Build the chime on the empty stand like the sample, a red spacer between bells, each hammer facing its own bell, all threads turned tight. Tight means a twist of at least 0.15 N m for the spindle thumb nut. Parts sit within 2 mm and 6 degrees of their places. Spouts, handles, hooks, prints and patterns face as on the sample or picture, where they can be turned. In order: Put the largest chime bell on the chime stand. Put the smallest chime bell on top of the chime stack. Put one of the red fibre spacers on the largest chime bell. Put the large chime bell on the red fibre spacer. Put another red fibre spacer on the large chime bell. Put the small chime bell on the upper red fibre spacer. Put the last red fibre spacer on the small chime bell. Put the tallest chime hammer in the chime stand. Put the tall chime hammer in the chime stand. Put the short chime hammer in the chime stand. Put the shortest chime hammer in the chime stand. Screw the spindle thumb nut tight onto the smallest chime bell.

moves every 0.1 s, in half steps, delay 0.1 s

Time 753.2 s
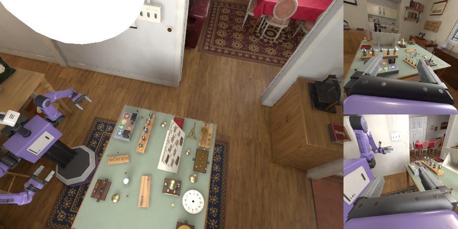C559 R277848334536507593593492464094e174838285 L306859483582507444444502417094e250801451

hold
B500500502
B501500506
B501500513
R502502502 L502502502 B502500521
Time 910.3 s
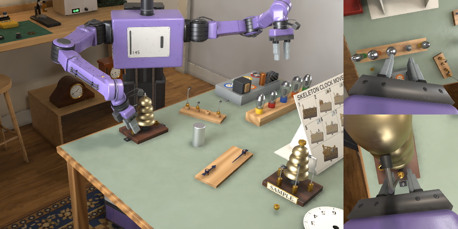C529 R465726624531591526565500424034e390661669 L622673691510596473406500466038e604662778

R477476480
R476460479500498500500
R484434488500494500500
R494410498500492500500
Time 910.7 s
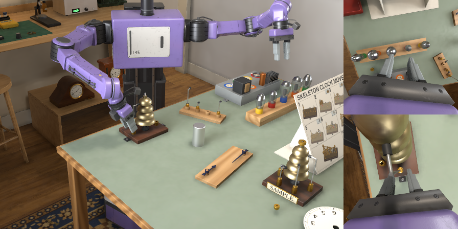C529 R461721621531591526565500424034e389658669 L622673691510596473406500466038e604662778

R508386507500490500500
R518370513500488500500
R532364525500486500500
R546368535502486501500
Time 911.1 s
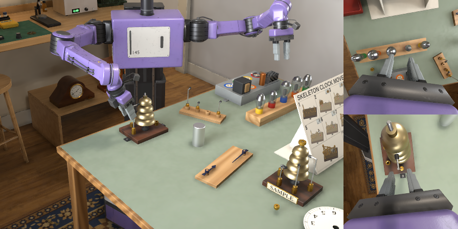C529 R463703622530591528569499428034e391649670 L622673691510596473406500466038e604662778

R568386553502486501500
R585408566502486501500
R599444581500486500500
R608476589500486500500
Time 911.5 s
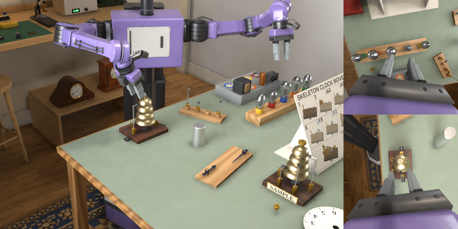C529 R473685630527591530575500434034e398641670 L622673691510596473406500466038e604662778

R610508593500486500500
R609530594500486500500
R604550593501486498500
R599562594501486498500
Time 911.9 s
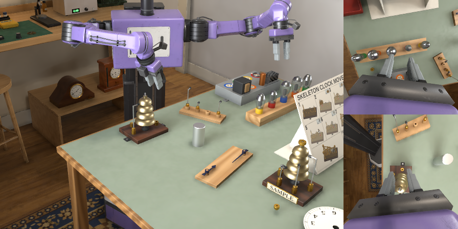C529 R491686644524592532580500440034e406642668 L622673691510596473406500466038e604662778

R593572594501486498500
R589580593500486497500
R583586593498486499500
R577590591498486499500
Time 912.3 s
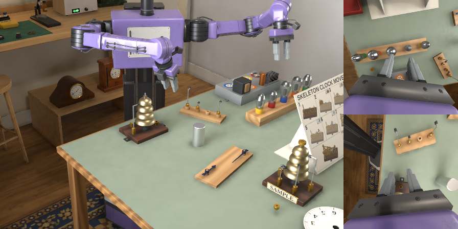C529 R506698659522591534584500446034e415648667 L622673691510596473406500466038e604662778

R567586587500486500500
R555580580501488498500
R538568563
R526558544501494498500
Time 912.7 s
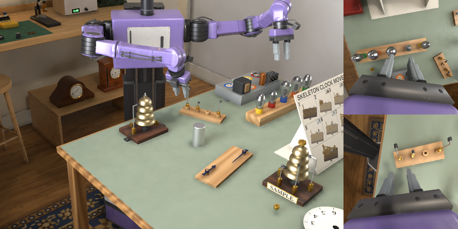C529 R516711673519591536588500452034e424655666 L622673691510596473406500466038e604662778

R513544525
R506532511
R502520504
R500510500498500499500
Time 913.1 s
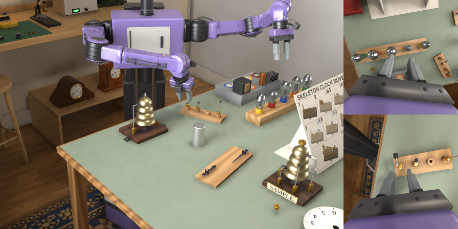C529 R519718677519591537589500454034e426658667 L622673691510596473406500466038e604662778

hold
hold
hold
R502506507
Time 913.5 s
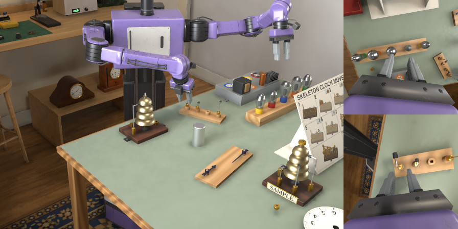C529 R519719677519591536589499454034e425658666 L622673691510596473406500466038e604662778

R505512512500502500500
R510522522
R512530526500504500500
R513534525
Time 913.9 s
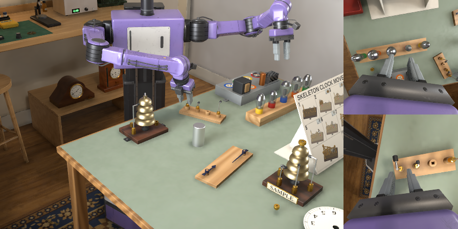C529 R520721679519591536588500453034e426660667 L622673691510596473406500466038e604662778

R508532518
R505524510
R502518504
hold
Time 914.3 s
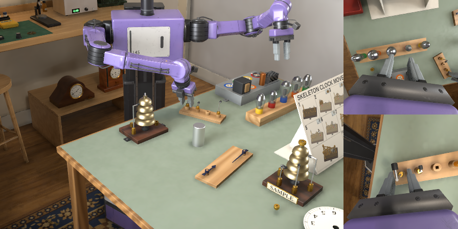C529 R521726682520591536588500452034e427662667 L622673691510596473406500466038e604662778

hold
hold
R500500500500500500466
hold
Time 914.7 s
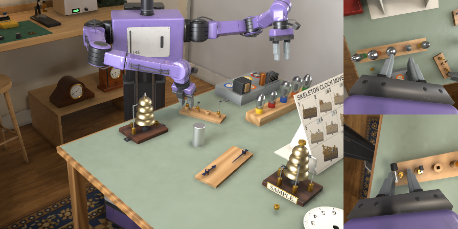C529 R521726682520591536588500452034e428663667 L622673691510596473406500466038e604662778

hold
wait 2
R500494500
R500484500
R496470499500504500500
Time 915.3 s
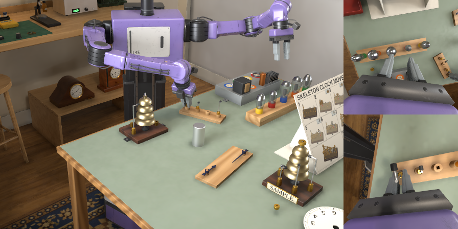C529 R521726682520591536588500452013e428662667 L622673691510596473406500466038e604662778

R490460494500508500500
R476452487500516500500
R465446480500526500500
R450442470502536501500
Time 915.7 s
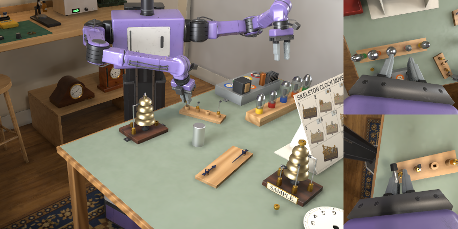C529 R519720681522591534585499448013e423659666 L622673691510596473406500466038e604662778

R436438463502544501500
R425438458502548501500
R418442458500550500500
R413450456500552500500
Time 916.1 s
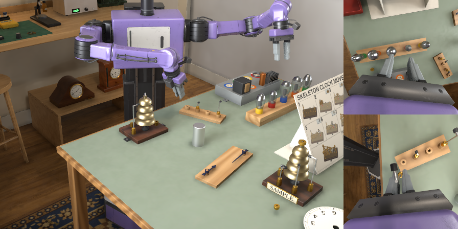C529 R509710675529591529570500429013e408654666 L622673691510596473406500466038e604662778

R410456454500552500500
R406464453502552501500
R404472451502550501500
R401482449502550501500
